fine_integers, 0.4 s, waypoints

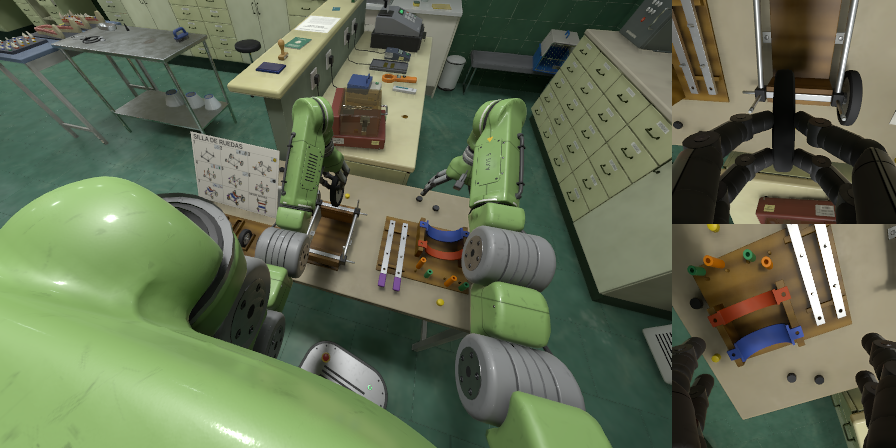R 656 -34 270, -1 0 -100, 8 100 0, 126, tips 18 -74 147, 18 74 147, -18 74 147, -18 -74 147. L 547 306 265, 24 -8 -97, -21 97 -13, 12, tips 19 13 146, 18 -15 146, -18 -14 146, -18 14 146. Base. Head 30 55. Camera 97 38 790, 49 28 -83, 50 -86 0
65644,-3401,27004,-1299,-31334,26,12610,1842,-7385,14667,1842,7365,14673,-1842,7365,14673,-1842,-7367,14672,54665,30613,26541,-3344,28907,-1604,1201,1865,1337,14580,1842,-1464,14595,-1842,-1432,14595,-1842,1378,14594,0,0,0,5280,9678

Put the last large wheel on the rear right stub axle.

65639,-3418,27005,-1300,-31333,17,12610,1842,-7381,14669,1842,7362,14674,-1842,7362,14675,-1842,-7362,14674,58370,21228,25362,-3500,29422,-1104,0,1859,-1460,12979,1842,2633,11894,-1842,2551,11914,-1842,-2620,11992,4,5,1,5280,9678
